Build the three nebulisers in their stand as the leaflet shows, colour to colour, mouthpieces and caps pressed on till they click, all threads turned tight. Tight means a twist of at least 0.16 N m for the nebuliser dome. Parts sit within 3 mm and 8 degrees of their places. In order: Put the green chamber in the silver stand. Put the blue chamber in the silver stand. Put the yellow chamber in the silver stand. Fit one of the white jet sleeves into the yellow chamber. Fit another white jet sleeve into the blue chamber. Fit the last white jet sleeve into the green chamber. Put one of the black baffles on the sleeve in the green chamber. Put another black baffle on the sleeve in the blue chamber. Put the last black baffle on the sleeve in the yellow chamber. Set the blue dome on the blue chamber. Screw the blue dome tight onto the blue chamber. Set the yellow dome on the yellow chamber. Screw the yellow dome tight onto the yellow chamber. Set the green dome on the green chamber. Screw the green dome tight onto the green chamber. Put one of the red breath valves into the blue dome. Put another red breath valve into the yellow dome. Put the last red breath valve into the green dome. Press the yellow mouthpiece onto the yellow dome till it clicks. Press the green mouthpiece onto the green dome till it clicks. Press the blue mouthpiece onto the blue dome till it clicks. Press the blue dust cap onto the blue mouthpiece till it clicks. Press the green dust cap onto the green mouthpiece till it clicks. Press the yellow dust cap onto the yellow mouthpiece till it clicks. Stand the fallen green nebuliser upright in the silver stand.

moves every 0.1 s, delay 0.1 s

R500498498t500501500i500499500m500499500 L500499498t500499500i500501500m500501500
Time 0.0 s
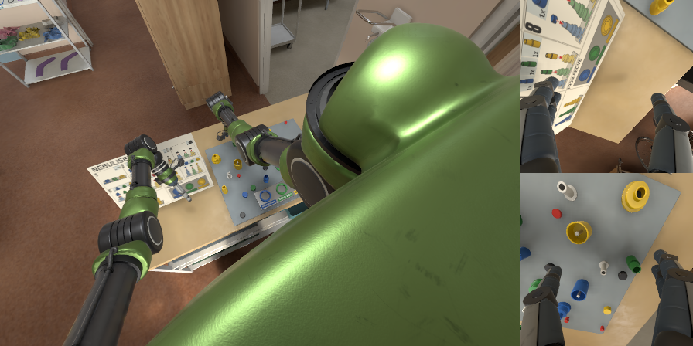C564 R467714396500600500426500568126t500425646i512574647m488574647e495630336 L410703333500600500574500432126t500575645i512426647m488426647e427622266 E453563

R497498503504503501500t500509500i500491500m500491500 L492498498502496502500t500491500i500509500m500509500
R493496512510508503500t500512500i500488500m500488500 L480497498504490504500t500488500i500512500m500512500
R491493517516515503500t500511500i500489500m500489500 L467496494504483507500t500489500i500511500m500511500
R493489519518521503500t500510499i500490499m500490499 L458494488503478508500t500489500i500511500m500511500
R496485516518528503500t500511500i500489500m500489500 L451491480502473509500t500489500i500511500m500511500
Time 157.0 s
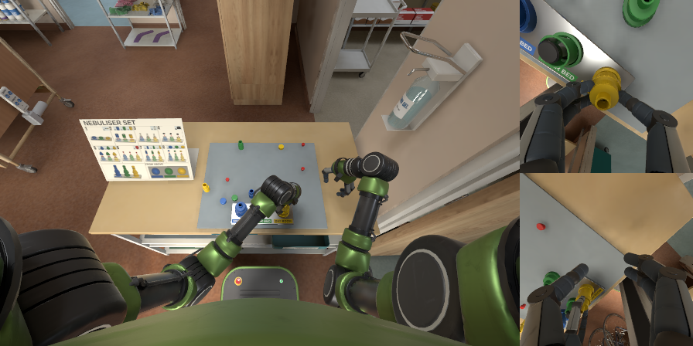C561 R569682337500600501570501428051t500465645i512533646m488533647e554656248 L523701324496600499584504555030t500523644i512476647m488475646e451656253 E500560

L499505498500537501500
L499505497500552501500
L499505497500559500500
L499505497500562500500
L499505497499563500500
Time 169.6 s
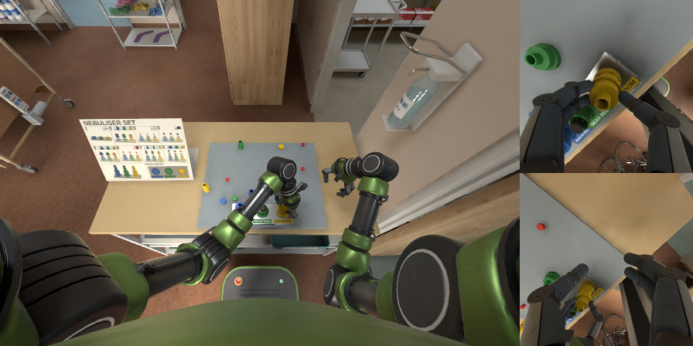C561 R569682337500600501570501428051t500465645i512533646m488533647e554656248 L523702323498600507552507415035t500525643i512473647m488472646e461651267 E500560

Lt500502500
Lm500499500
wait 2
L499499499t500504501i500496500m500497500
L499496499t500506502
L499491501500499500500t500506502m500497500
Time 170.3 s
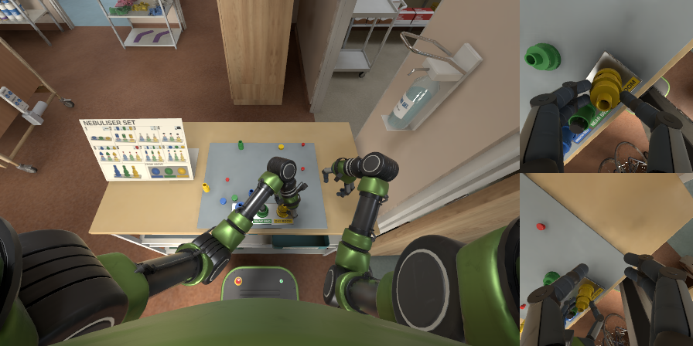C561 R569682337500600501570501428051t500465645i512533646m488533647e554656248 L523702323498600507552507415040t500527643i512470647m488470646e461651267 E500560

L500485503500497500500t500504501
L501483509500494500500t500505500i500497500m500496500
L504485519500490499500t500504500i500497500
L505490529499485499500
L505495536499482499500
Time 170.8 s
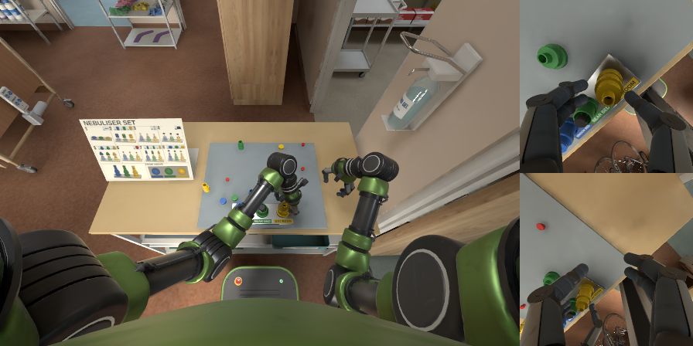C561 R569682337500600501570501428051t500465645i512533646m488533647e554656248 L523698326498600506556507418053t500536645i512466647m488465646e462651269 E500560

L501499539499479499500
L496502540499477499500
L490504539499475499500
L484505536500475499500
L480506531500475499500
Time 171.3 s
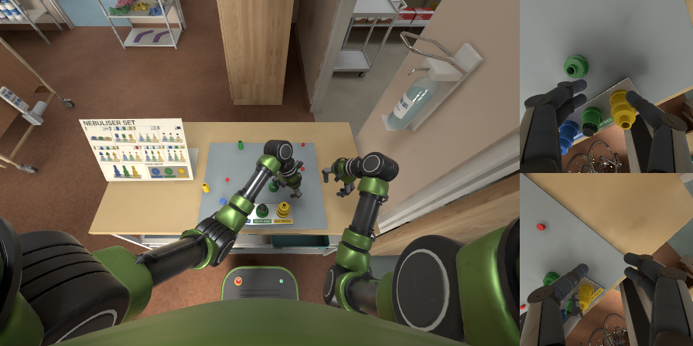C561 R569682337500600501570501428051t500465645i512533646m488533647e554656248 L524697341497600504578504437055t500537645i512465647m488464646e464647278 E500560

L478506527500475499500
L479507522499476499500
L482508517499477499500
L486508512500479499500
L491507507500481499500
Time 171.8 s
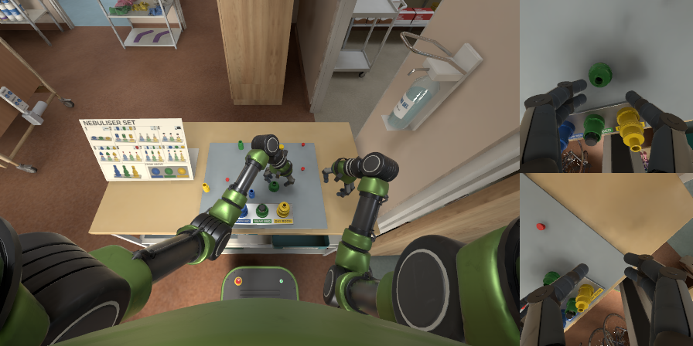C561 R569682337500600501570501428051t500465645i512533646m488533647e554656248 L516700352498600501594503466055t500537645i512465647m488464646e461647280 E500560

L495506503500485500500
L497504501
hold
hold
hold
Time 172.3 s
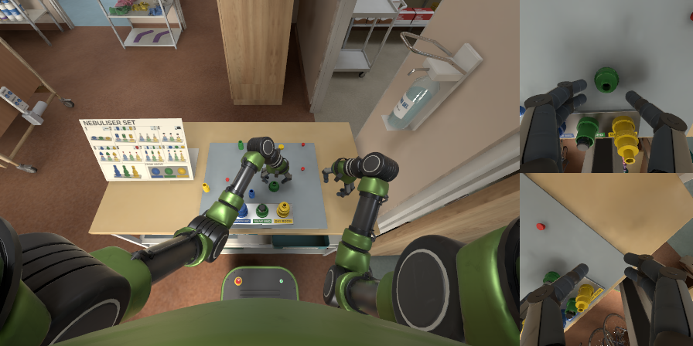C561 R569682337500600501570501428051t500465645i512533646m488533647e554656248 L514703354498600500599502485055t500537645i512465647m488464646e460648279 E500560

hold
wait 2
L500506499i500501500m500501500
L500513499t500495500i500504500m500504500
L500522499t500497500i500503500m500503500
L500527499t500497500
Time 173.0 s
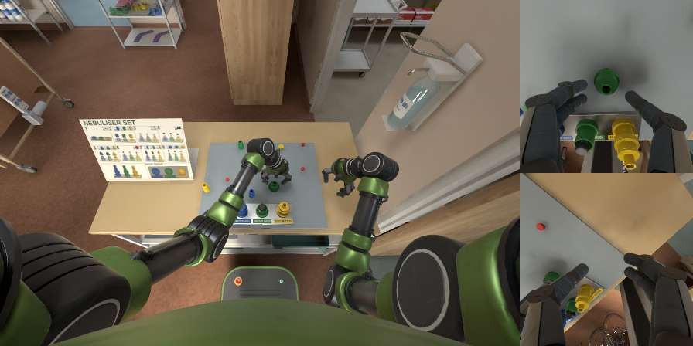C561 R569682337500600501570501428051t500465645i512533646m488533647e554656248 L514705354498600500599502485052t500535645i512466647m488466646e460648279 E500560

L500525499t500492499i500506499m500506499
L499520498t500496500i500505500m500505500
L499512499t500499500i500501500m500501500
L499506498t500495500i500504500m500504500
Lt500500501i500501500m500501500
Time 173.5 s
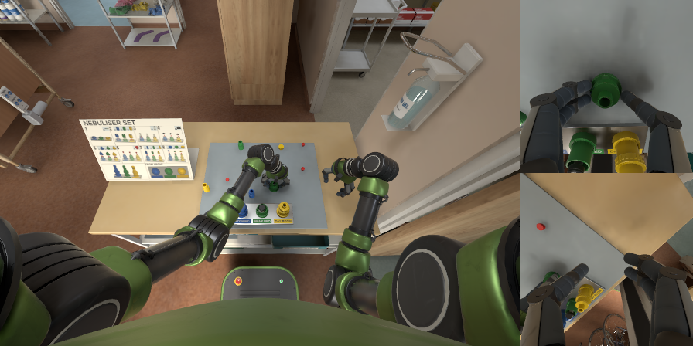C561 R569682337500600501570501428051t500465645i512533646m488533647e554656248 L514714354498600500599502485042t500530645i512471646m488470646e460647279 E500560

Lt500496500i500504500m500503500
Lm500502500
Lt500495500i500505500m500504500
Li500505500m500504500
Lt500501500i500499500m500504500
Lt500496499i500503499m500502500
Lt500490497i500507498m500506499
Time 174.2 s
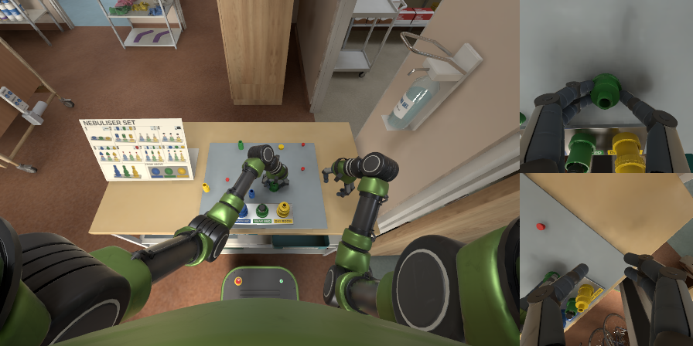C561 R569682337500600501570501428051t500465645i512533646m488533647e554656248 L514714354498600500599502485034t500526646i512475647m488474646e460647279 E500560

Lt500483494i500512496m500510497
Lt500485495i500512497
Lt500485495i500513497m500512497
Lt500486496
hold
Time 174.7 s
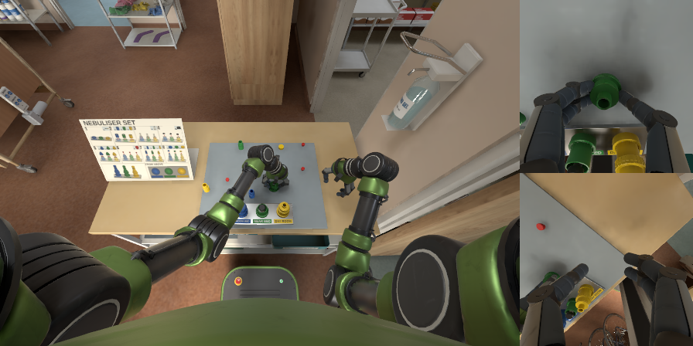C561 R569682337500600501570501428051t500465645i512533646m488533647e554656248 L514714354498600500599502485031t500523645i512475646m488475646e460647279 E500560

hold
L499495499500498500500
L499490499500496500500
L499482498500492500500
L498475495500488500500
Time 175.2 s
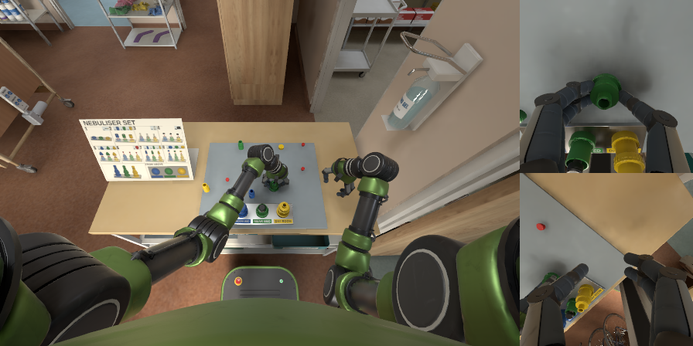C561 R569682337500600501570501428051t500465645i512533646m488533647e554656248 L514712354497600500599503487031t500524645i512475647m488475646e460648279 E500560

L495468490500484500500
L493465484500481500500
L489465477500479500500
L486468471500478500500
L484473465500477500500
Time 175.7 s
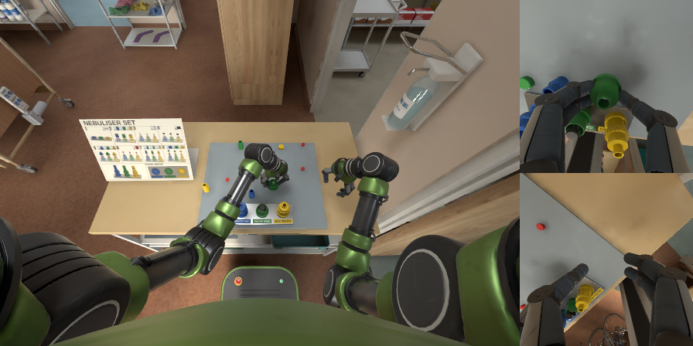C561 R569682337500600500570501428051t500465645i512533646m488533647e554656248 L512700349497600500599503511031t500524645i512475647m488475646e457651272 E500560

L482478462500476500500
L481482459500476501500
L481486459499476501500
L482490461499476500500
L484495464500477500500
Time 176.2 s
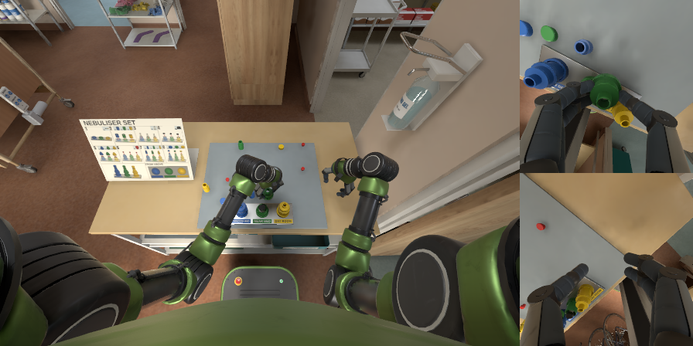C561 R569682337500600501570501428051t500465645i512533646m488533647e554656248 L505692334497600499591503542031t500524645i512475647m488475646e449655256 E500560

L487502470500478500500
L490507477500480501500
L493509485500482501500
L496509492500485501500
L498506496500490500500
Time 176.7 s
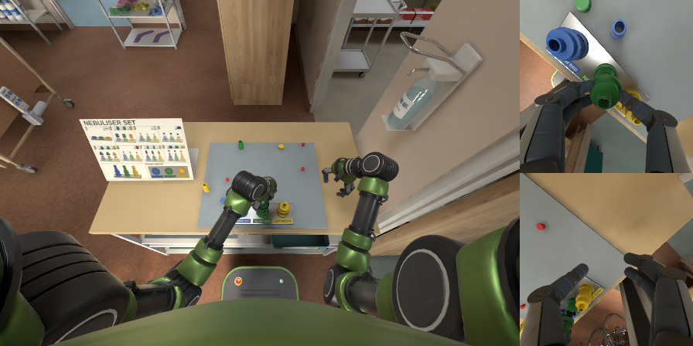C561 R569682337500600501570501428051t500465645i512533646m488533647e554656249 L501694325497600498575504566031t500524645i512475647m488475646e443657244 E500560

hold
L499501498500498500500
hold
hold
hold
hold
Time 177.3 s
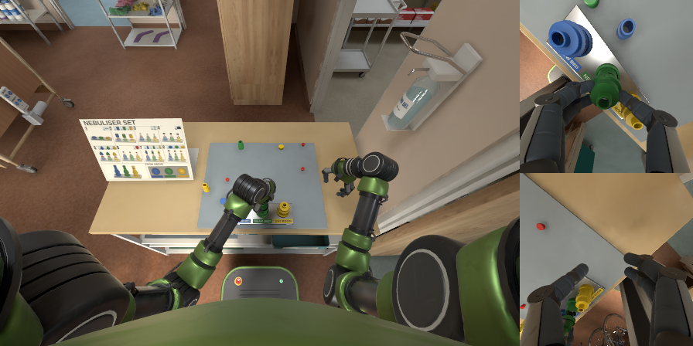C561 R569682337500600501570501428051t500465645i512533646m488533647e554656248 L500695324497600497570504571031t500524645i512475647m488475646e442657243 E500560

L500501500
L500503500500500501500
L500505500
L500506499500500502500
L500507499
L500507499
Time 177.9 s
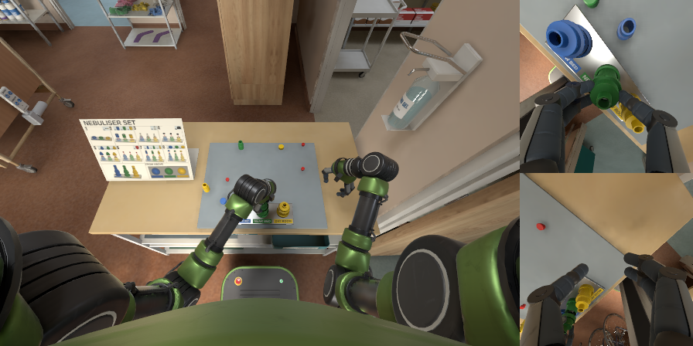C561 R569682337500600501570501428051t500465645i512533646m488533647e554656248 L500697324496600497570505571031t500524645i512475647m488475646e442657243 E500560

L499508499
L499508499
L499507499
L500507499
L500506499
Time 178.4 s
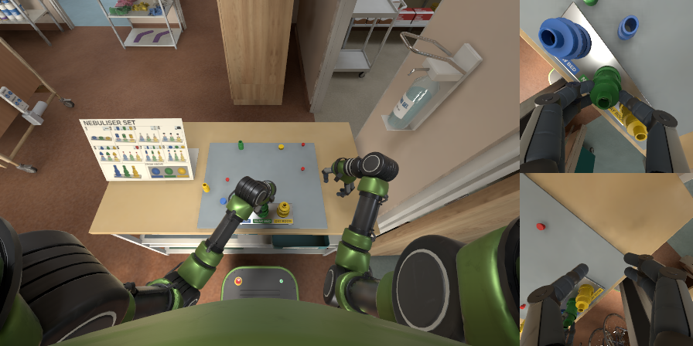C561 R569682337500600501570501428051t500465645i512533646m488533647e554656248 L500700324495600497570505571031t500524645i512475647m488475646e442657243 E500560

hold
hold
hold
L499503499t500484494i500515495m500515495
L500505499501503500500t500477491i500520493m500520493
L500505498500518500500t500476490i500521492m500521492
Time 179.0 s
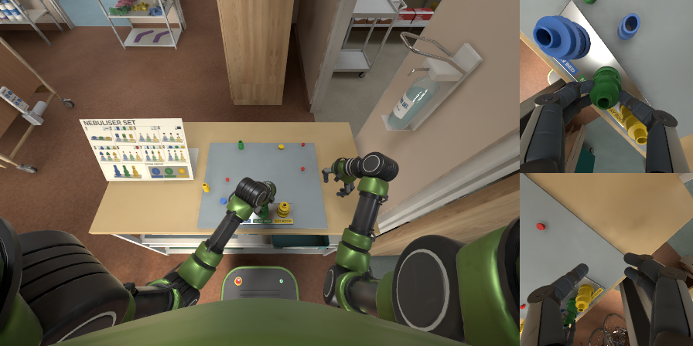C561 R569682337500600501570501428051t500465645i512533646m488533647e554656248 L500701324495600497570505571031t500523645i512476646m488475646e442657243 E500560

L500505498500536500500i500521493
L500504498500550500500
L500504497500558500500
L499504497500561500500
L499504497500562499500
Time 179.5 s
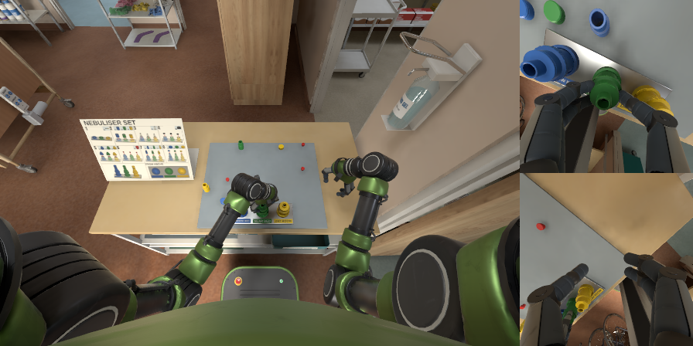C561 R569682338500600501570501428051t500465645i512533646m488533647e554656249 L501702324494600501597506525030t500523644i512476646m488476646e443657245 E500560

L499504497500562499500
L499504497499562499500
L499504497499562500500
L498504498499559500500t500482494i500516495m500516495
L498501498499543500500t500494499i500506499m500506499
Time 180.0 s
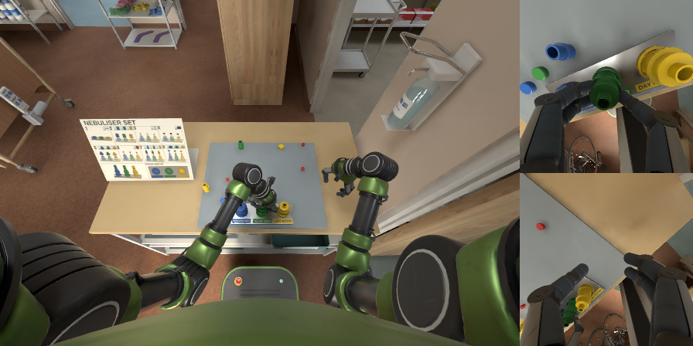C561 R569682338500600501570501428051t500465645i512533646m488533647e554656249 L501702323497600505583506445030t500523644i512476646m488476646e447656253 E500560

L499498498499525500500t500501500i500499500m500499500
L499497498t500502500i500498500m500498500
Lt500503500i500497500m500497500
Lt500504500i500496500m500496500
Lt500507500i500494500m500494500
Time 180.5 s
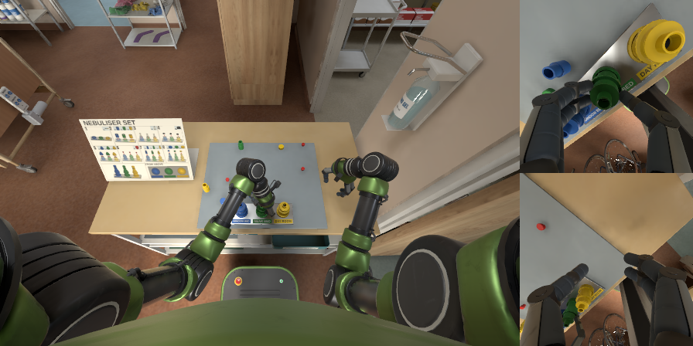C561 R569682337500600500570501428051t500465645i512533646m488533647e554656248 L500701323498600505564505423037t500526644i512473646m488473646e450655257 E500560

Lm500496500
Lt500504501i500497500
Lt500502501
L500500500500497500500m500499501
L500499500500482500500
L500499500500465500500
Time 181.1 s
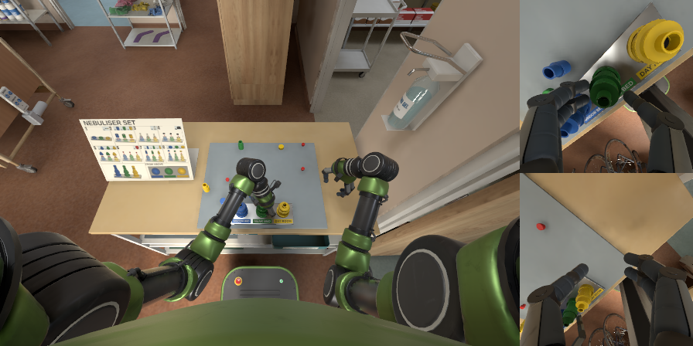C561 R569682337500600501570501428051t500465645i512533646m488533647e554656248 L500701323498600505564505423048t500533645i512468646m488468646e450655258 E500560

L500499499500451500500
L500499499500445500500
L500499500500442499500
L500499501501442499500t500499500m500501500
L500500500501442499500t500493499i500505500m500506499
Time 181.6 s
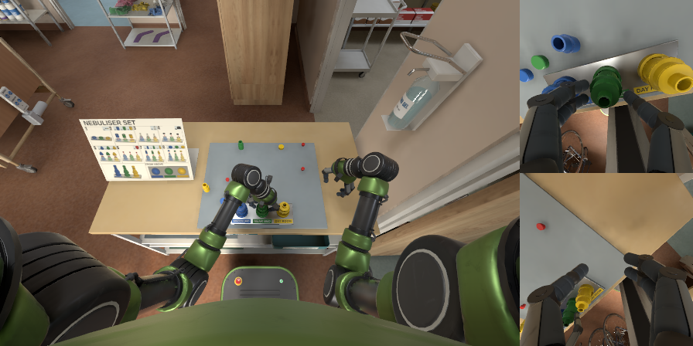C561 R569682337500600501570501428051t500465645i512533646m488533647e554656248 L500701323495600503596506473049t500533646i512468646m488467647e446656251 E500560

L500500500501445499500t500499500i500501500m500501500
L501500500501459499500t500491498i500507499m500508499
Lt500502500i500499500m500499500
hold
Lt500498501i500503500m500503500
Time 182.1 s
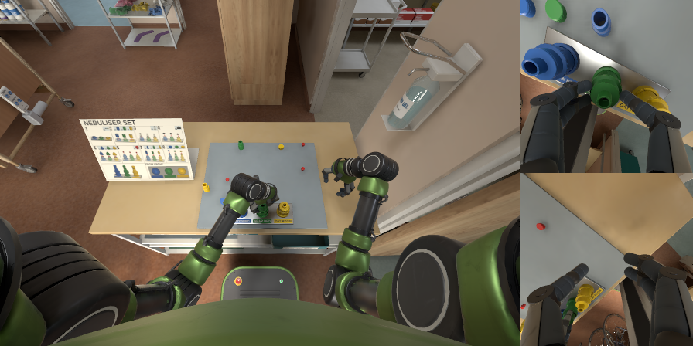C561 R569682337500600501570501428051t500465645i512533646m488533647e554656248 L501701324495600500593505538038t500527644i512472646m488472646e443657244 E500560

Li500504500
Lt500496500
Lt500495500i500504500m500504500
Lt500496499i500502500
Lt500486495i500510497m500510497
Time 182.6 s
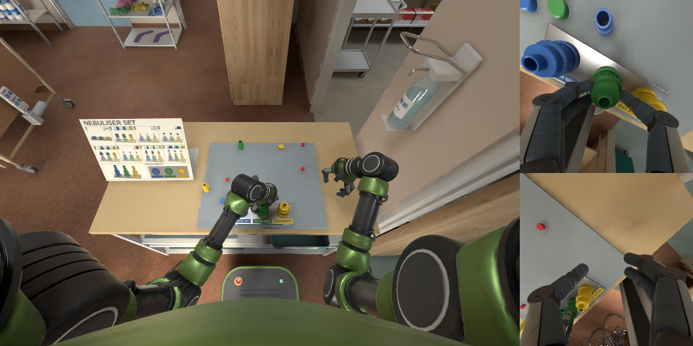C561 R569682337500600501570501428051t500465645i512533646m488533647e554656248 L501701324495600500591505540035t500526645i512474646m488474646e443657244 E500560

Lt500477491i500518494m500518494
Lt500475489i500521493m500521493
L499500499t500476490i500521493m500521493
L499502499
L499505499500503500500t500477491
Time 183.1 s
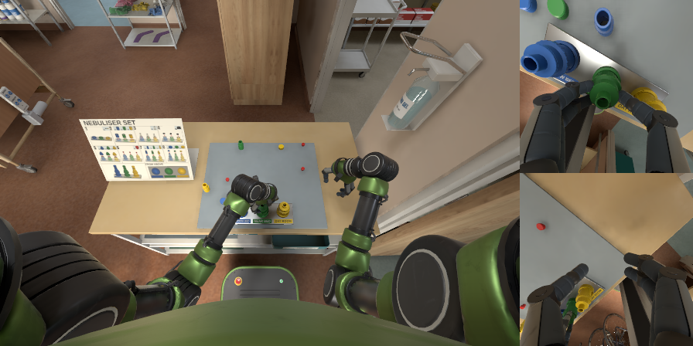C561 R569682337500600501570501428051t500465645i512533646m488533647e554656248 L501701324495600500592505540031t500523644i512475646m488475646e443657244 E500560

L499505499500518500500
L499505498500535500500
L499504497499549500500
L499504497499556500500
L499504497500558500500
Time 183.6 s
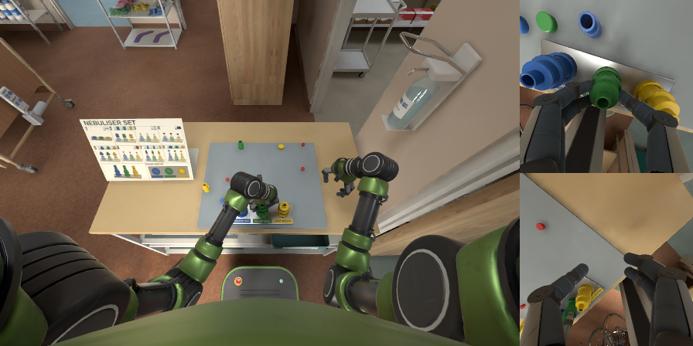C561 R569682337500600501570501428051t500465645i512533646m488533647e554656249 L501702324495600501599505512030t500523644i512475646m488476646e444657247 E500560

L498504497500559500500
L498504497500560500500
L498503498499557500500t500482494i500516496m500516496
L498500498499542500500t500494498i500506499m500505499
L499498498t500501500i500499500m500499500
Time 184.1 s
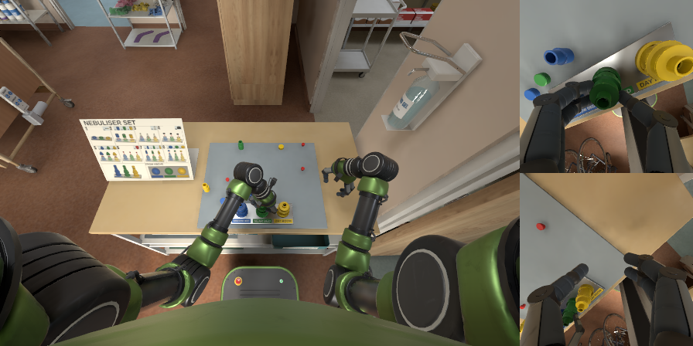C561 R569682338500600501570501428051t500465645i512533646m488533647e554656249 L500702323497600506578506438030t500523644i512475646m488476646e448656255 E500560

L499497498499511500500t500502500i500498500m500498500
Lt500503500i500497500m500497500
Lt500504500i500496500m500496500
Lt500507501i500494500m500494500
Li500496500m500496500
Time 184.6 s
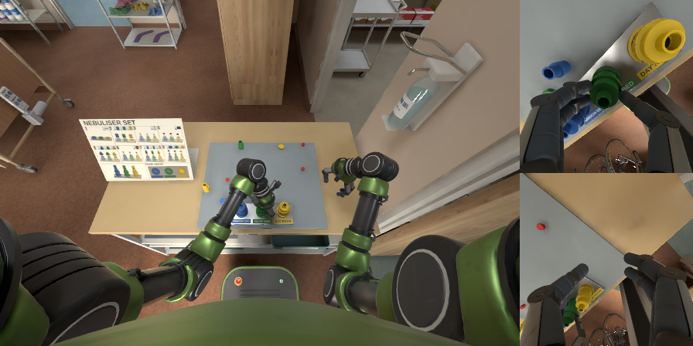C561 R569682337500600501570501428051t500465645i512533646m488533647e554656248 L500701323498600505563506423038t500527644i512471646m488472646e450655257 E500560

Lm500497500
hold
L500500500500497500500t500501500
L500499500500482500500
L500499500500464500500
